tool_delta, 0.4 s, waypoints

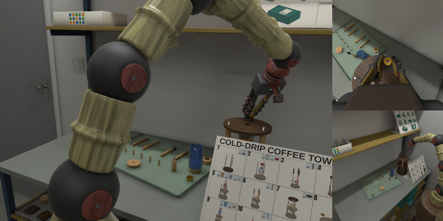R 332 275 957, -10 81 58, 99 0 17, 27. Base. Camera 1397, 1 28 96, 100 -2 0

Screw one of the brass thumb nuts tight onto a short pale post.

R500499502479501528497 B500500500
